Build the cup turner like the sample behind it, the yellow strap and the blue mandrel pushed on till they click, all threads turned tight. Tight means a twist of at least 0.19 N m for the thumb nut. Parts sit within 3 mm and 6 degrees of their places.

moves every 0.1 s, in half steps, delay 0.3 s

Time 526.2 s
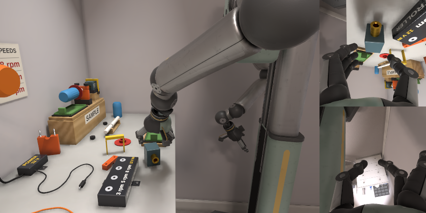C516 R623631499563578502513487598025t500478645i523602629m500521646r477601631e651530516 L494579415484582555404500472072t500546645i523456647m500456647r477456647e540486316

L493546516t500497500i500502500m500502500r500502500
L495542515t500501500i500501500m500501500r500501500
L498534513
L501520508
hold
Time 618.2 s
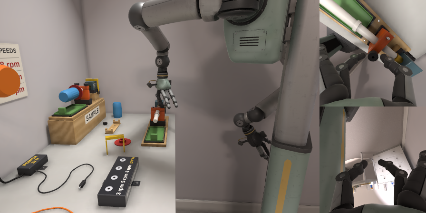C516 R642631476560578480546487588025t500478645i523602629m500521646r477601631e675530482 L504570512500600500431500573036t500527645i523398629m500474646r477398630e485469447

L502498499501382502500e500500500
L502500496500380500500e500498500
L501498497500382500500e501494502
L499498498500384500500e501500502
L499498498500382500500e501498502
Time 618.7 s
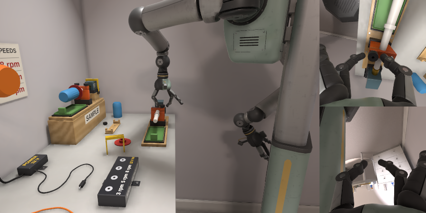C516 R642631476560578480546487588025t500478645i523602629m500521646r477601631e675530482 L504570512499600500408499462036t500527645i523397629m500474646r477398630e485471447

L501498497500382500500e500502500
L501498497501380502500e499498498
L501500497501390502500
L499498498500432500500
L501498497
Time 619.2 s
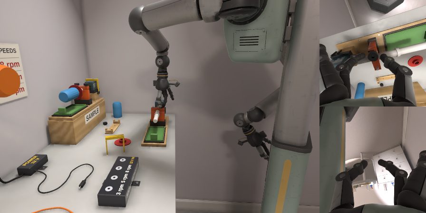C516 R642631476560578480546487588025t500478645i523602629m500521646r477601631e675530482 L504570512499600500492500400036t500527645i523397629m500474646r477398630e485470448

L502498499500496500500
hold
hold
L501498497t500498500m500501500e500486500
Lt500495500m500504500e501482506
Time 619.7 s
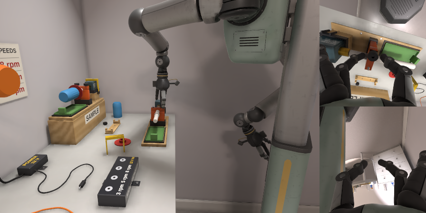C516 R642631476560578480546487588025t500478645i523602629m500521646r477601631e675530482 L504570512499600500512500401036t500527645i523397629m500474646r477398630e485472447

Re499498498 Lt500495500
Lt500495500m500504500e502486503
L501498497t500495500m500504500
L501500497500504500500t500495500m500504500
L501498497500516500500t500500499m500504500
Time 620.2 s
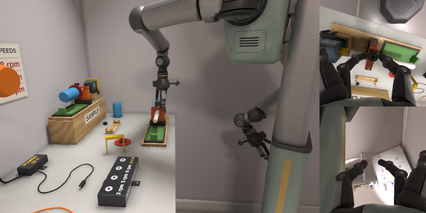C516 R642631476560578480546487588025t500478645i523602629m500521646r477601631e675530482 L504570512499600500512500401027t500523645i523397629m500478646r477398630e485469448

L501498497500532500500t500493498i500501501m500510497
L501498497502566499500t500478490i500505504m500532484r500504504
L503498498502600499500t500464480i500506505m500547467r500506505e503470510
L503498498500616500500t500461476i500506505m500550461r500506505
L503498498500618500500i500506505m500551460r500506505
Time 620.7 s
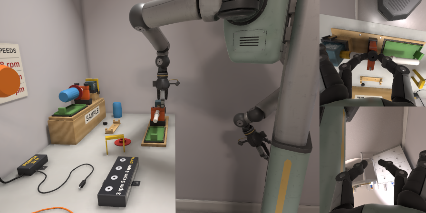C516 R642631476560578480546487588025t500478645i523602629m500521646r477601631e675530482 L504570512499600500475500403019t500519644i523400631m500483646r477399631e485467449

L502498496500616500500i500506505r500506505
L502498496500618500500i500507505r500507505
L502498496500618500500i500507504
L501498497500616500500i500506504
L500498496500616500500i500507504r500503502e519464517
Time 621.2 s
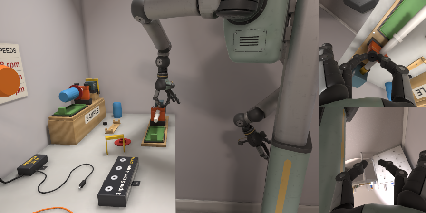C516 R642631476560578480546487588025t500478645i523602629m500521646r477601631e675530481 L504570512499600500405499468018t500518644i523408638m500482645r477408638e488458452

L501498495499620498500i500507504r500504502
L501498495499618498500i500504502
L501498497500616500500i500503501
L501498497500614500500i500503501r500504502e512484509
L501498497502614499500e500500500
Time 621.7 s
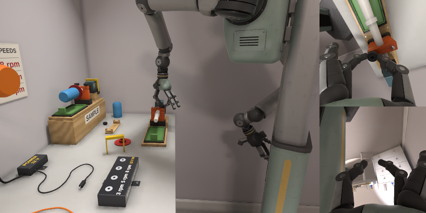C516 R642631476560578480546487588025t500478645i523602629m500521646r477601631e675530481 L504570512499600500428500570018t500518644i523418643m500482645r477415642e492449456

L500498496502612499500i500503501r500504502e500500500
L500498496500612500500e500500500
L501498497500612500500r500503501e501502502
L501498497499612498500e501500502
L499498498500612500500t500464478r500503501e501500502
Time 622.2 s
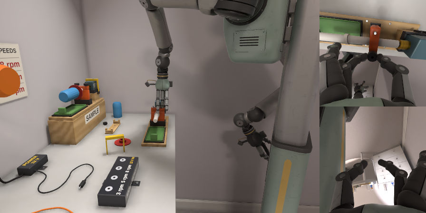C516 R642631476560578480546487588025t500478645i523602629m500521646r477601631e675530481 L504570512499600500525500597018t500518644i523422645m500482645r477419644e494447457

L499498498502614499500e500502500
L501498497500612500500e500502500
L501500497500612500500
L502500499499614498500
L501498497499614498500
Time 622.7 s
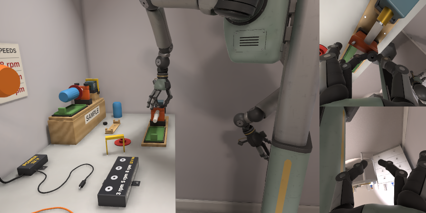C516 R642631476560578480546487588025t500478645i523602629m500521646r477601631e675530482 L504570512499600500596501527018t500518644i523422645m500482645r477422645e494447457

L501500497502590499500
L501498497502546499500
hold
hold
Lt500471485m500543473
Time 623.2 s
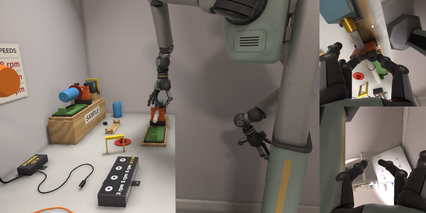C516 R642631476560578480546487588025t500478645i523602629m500521646r477601631e675530482 L504570512499600500585501447018t500518644i523422645m500482645r477422645e499441460

Lt500490496m500517494
Lt500501500m500501500
L501500497500496500500m500499500
L501500497500484500500
L501500497500468500500t500500499e482518490
L501498497500434500500t500502500m500499500e464538477
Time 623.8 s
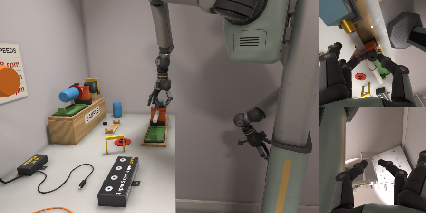C516 R642631476560578480546487588025t500478645i523602629m500521646r477601631e675530482 L504570512499600500585501448022t500520644i523422645m500480646r477422645e499441460

L499498498500400500500t500506500i500492496m500496500r500492496
L498500497500384500500t500507501i500486493m500495500r500484491
L501498497500382500500t500505501i500486492m500496500r500483490
L503498498501382502500i500487491m500498500r500485490
L501498497501382502500i500488491r500490492
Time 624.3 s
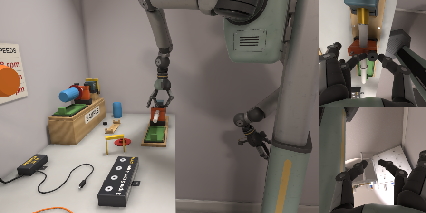C516 R642631476560578480546487588025t500478645i523602629m500521646r477601631e675530481 L504570512499600500599501515030t500524644i523416642m500476646r477415642e492450455

L501498497500380500500r500493494
L501498497500382500500i500494496
L502498499501386502500i500497498r500497498
L502498499501388502500e494522494
L501498497500384500500
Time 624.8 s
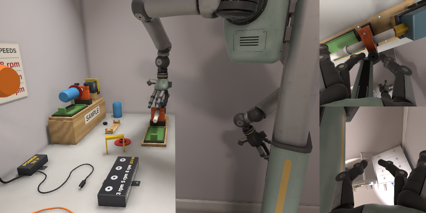C516 R642631476560578480546487588025t500478645i523602629m500521646r477601631e675530481 L504570512499600500530500595034t500526645i523399630m500474646r477399630e487460451

L502498499500382500500
L502500499500382500500
L500498500500380500500
L501498497500382500500i500499499e498528497
L502498499500384500500e500514500
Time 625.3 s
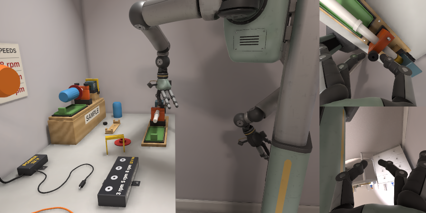C516 R642631476560578480546487588025t500478645i523602629m500521646r477601631e675529481 L504570512499600500430499571034t500526645i523398630m500474646r477397629e485468448

L502498499501382502500e501500502
L502498499501380502500e501498502
L502500499500382500500e502498503
L499500498500382500500e502498503
L499498498500380500500e501500502
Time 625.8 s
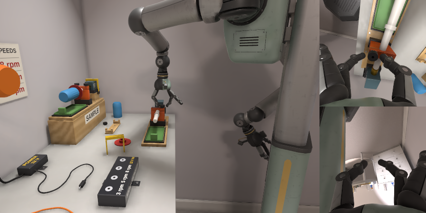C516 R642631476560578480546487588025t500478645i523602629m500521646r477601631e675530482 L504570512499600500405499469034t500526645i523399630m500474646r477397629e485471447

L501498497500382500500e501498502
L501498497500382500500e500502500
L501498497501388502500e500498500
L501498497501424502500
hold
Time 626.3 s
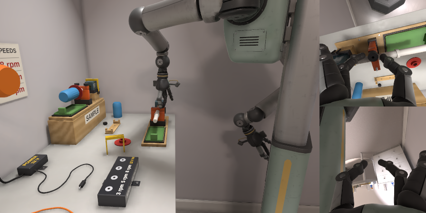C516 R642631476560578480546487588025t500478645i523602629m500521646r477601631e675530481 L504570512499600500485499401034t500526645i523399630m500474646r477397629e485471448

L501500497502496499500
hold
L501498497500500500500
hold
Lt500499500m500501500
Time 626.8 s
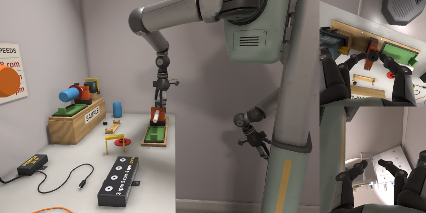C516 R642631476560578480546487588025t500478645i523602629m500521646r477601631e675530482 L504570512499600500518500402034t500526645i523399630m500474646r477397629e484471447

Lt500495500m500504500
hold
L499498498t500495500m500504500
Lt500495500m500504500
Lt500501500m500504500
L501498497500502500500t500501500m500504500
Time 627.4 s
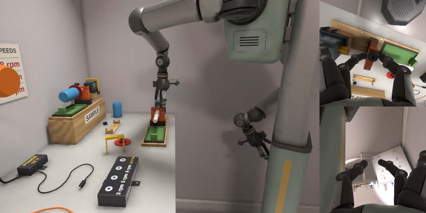C516 R642631476560578480546487588025t500478645i523602629m500521646r477601631e675530482 L504570512499600500518500402028t500523645i523399630m500478646r477397629e485471447

L501498497500514500500t500494498i500499499m500508497
L501498497500530500500t500476490i500501501m500530485r500503502e502486508
L501498497500562500500t500463480i500504504m500545469r500506505
L502498496500594500500t500461476i500507506m500550461r500506505
L502498496499610498500i500508506r500506505e506470510
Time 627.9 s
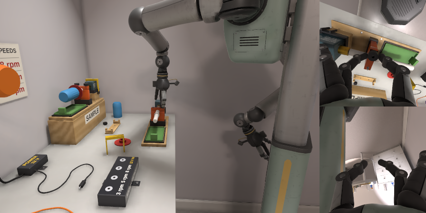C516 R642631476560578480546487588025t500478645i523602629m500521646r477601631e675530482 L504570512499600500511500401022t500521645i523399631m500482646r477397629e485470448

L502498496499614498500m500551461r500506505
L502498496500614500500i500506504r500507505e510464513
L502498496500614500500i500506504r500507505
L502498496500616500500i500507504
L502498496500616500500r500504503e516460516
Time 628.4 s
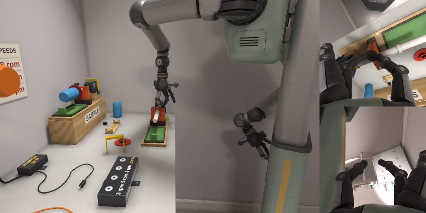C516 R642631476560577480546487588025t500478645i523602629m500521646r477601631e675530482 L504570512499600500422499438018t500518644i523409638m500482645r477407637e486462450

L501498497499616498500i500504502r500502501
L500498496499616498500t500464478i500504502r500501500
L502498496500614500500i500504502r500499499
L502498496500616500500e513478511
L501498497502614499500i500503501m500551460e504492502
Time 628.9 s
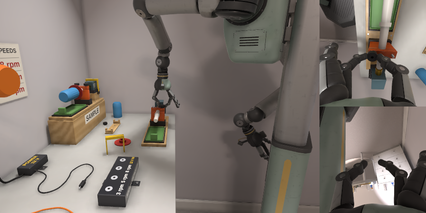C516 R642631476560578480546487588025t500478645i523602629m500521646r477601631e675530482 L504570512499600500404500530018t500517644i523416642m500482645r477414642e490452454

L498498497502614499500e499496498
L498498497500614500500i500503501e500500500
L501498497500612500500e501502502
L501498497500588500500e491514493
L499498498500558500500
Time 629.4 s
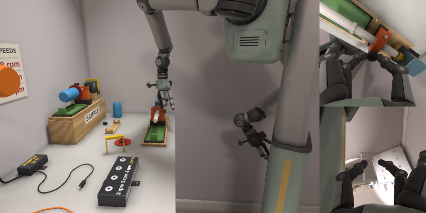C516 R642631476560578480546487588025t500478645i523602629m500521646r477601631e675530481 L504570512499600500480500598018t500517644i523421644m500482645r477416643e492449455

L499498498500530500500
hold
L501498497500502500500
hold
L501498497500504500500
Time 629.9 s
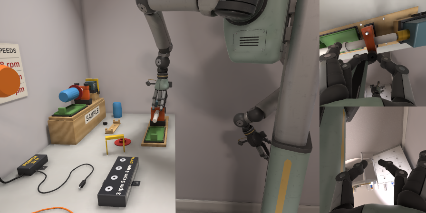C516 R642631476560578480546487588025t500478645i523602629m500521646r477601631e675530482 L504570512499600500538501593018t500517644i523422645m500482645r477416643e491450455

L501498497500538500500e495506496
L500498496502574499500e495504496
L500498496502574499500e495506496
L501498497500552500500
L501500497500530500500
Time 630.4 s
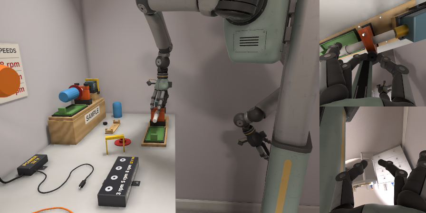C516 R642631476560578480546487588025t500478645i523602629m500521646r477601631e675530482 L504570512499600500562501579018t500517644i523422645m500482645r477416643e491451455

hold
hold
Le496508498
hold
L501498497500510500500
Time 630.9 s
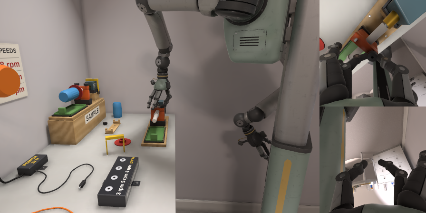C516 R642631476560578480546487588025t500478645i523602629m500521646r477601631e675530482 L504570512499600500579501561018t500517644i523422645m500482645r477416643e491450455

L501498497500534500500e500500500
L501498497500546500500e496508498
L499498498500540500500
L499498498500528500500
hold
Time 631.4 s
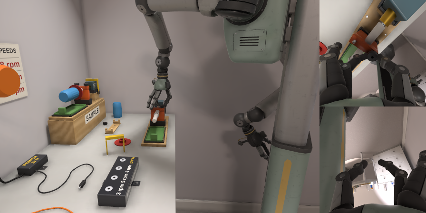C516 R642631476560578480546487588025t500478645i523602629m500521646r477601631e675530481 L504570512499600500589501545018t500517644i523422645m500482645r477416643e490452454

hold
Lt500470484m500544471
Lt500488495m500520492r500498499
Lt500501500m500501500r500499500
Lm500499500
hold
L501498497t500500499r500501500
